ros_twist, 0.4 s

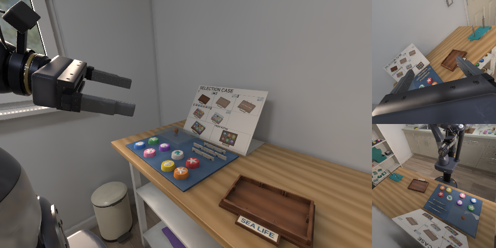R 264 83 339, 89 -33 -31, -41 -88 -25, 110. Base. Camera 131 -229 388, 63 70 -33, 73 -68 -3

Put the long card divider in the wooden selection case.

twist: {linear: {x: 0.002, y: -0.001, z: 0.000}, angular: {x: 0.00, y: 0.00, z: 0.00}}
gripper: {position: 0.110}
cmd_vel: {linear: {x: -0.005, y: 0.124}, angular: {z: -0.074}}
